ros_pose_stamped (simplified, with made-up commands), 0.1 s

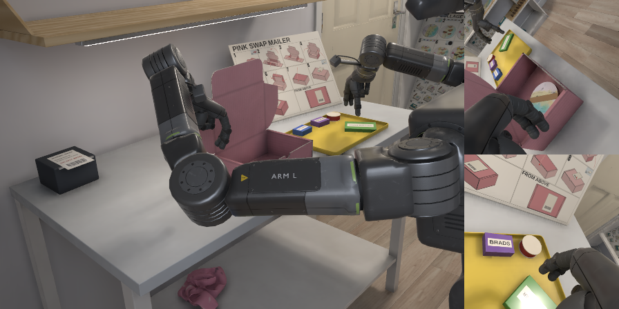R 558 -421 92, 0 0 -100, 73 -68 0, 91, tips 15 -6 124, 24 100 125, 6 100 125, -10 41 66, -22 39 60. L 563 194 156, 14 3 -99, 15 99 5, 50, tips 15 -14 124, 24 -80 125, 7 -79 125, -10 -40 67, -22 -39 60. Base. Camera -177 835 549, 66 -64 -39, -71 -70 -5
right_pose: {position: {x: 0.5581, y: -0.4209, z: 0.0922}, orientation: {x: 0.918, y: 0.397, z: 0.002, w: 0.000}}
right_gripper: {position: 0.0907}
right_thumb: {thumb_x: 0.0150, thumb_y: -0.0059, thumb_z: 0.1244}
right_index: {index_x: 0.0239, index_y: 0.1000, index_z: 0.1253}
right_middle: {middle_x: 0.0063, middle_y: 0.0995, middle_z: 0.1252}
right_ring: {ring_x: -0.0100, ring_y: 0.0405, ring_z: 0.0663}
right_little: {little_x: -0.0217, little_y: 0.0391, little_z: 0.0597}
left_pose: {position: {x: 0.5634, y: 0.1942, z: 0.1563}, orientation: {x: 0.079, y: 0.994, z: 0.020, w: 0.070}}
left_gripper: {position: 0.0501}
left_thumb: {thumb_x: 0.0148, thumb_y: -0.0143, thumb_z: 0.1245}
left_index: {index_x: 0.0242, index_y: -0.0795, index_z: 0.1253}
left_middle: {middle_x: 0.0065, middle_y: -0.0793, middle_z: 0.1250}
left_ring: {ring_x: -0.0101, ring_y: -0.0403, ring_z: 0.0666}
left_little: {little_x: -0.0217, little_y: -0.0388, little_z: 0.0595}
base: {forward: 0.0000, left: 0.0000, turn_left: 0.000}

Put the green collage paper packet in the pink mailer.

right_pose: {position: {x: 0.5560, y: -0.4654, z: 0.0838}, orientation: {x: 0.960, y: 0.278, z: 0.001, w: 0.000}}
right_gripper: {position: 0.0904}
right_thumb: {thumb_x: 0.0151, thumb_y: -0.0056, thumb_z: 0.1243}
right_index: {index_x: 0.0239, index_y: 0.1001, index_z: 0.1253}
right_ring: {ring_x: -0.0100, ring_y: 0.0408, ring_z: 0.0665}
right_little: {little_x: -0.0213, little_y: 0.0390, little_z: 0.0589}
left_pose: {position: {x: 0.5633, y: 0.1942, z: 0.1563}, orientation: {x: 0.078, y: 0.994, z: 0.020, w: 0.070}}
left_gripper: {position: 0.0498}
left_thumb: {thumb_x: 0.0149, thumb_y: -0.0147, thumb_z: 0.1245}
left_index: {index_x: 0.0242, index_y: -0.0796, index_z: 0.1253}
left_ring: {ring_x: -0.0099, ring_y: -0.0404, ring_z: 0.0670}
left_little: {little_x: -0.0215, little_y: -0.0388, little_z: 0.0595}
base: {forward: 0.0001, left: 0.0000, turn_left: 0.000}
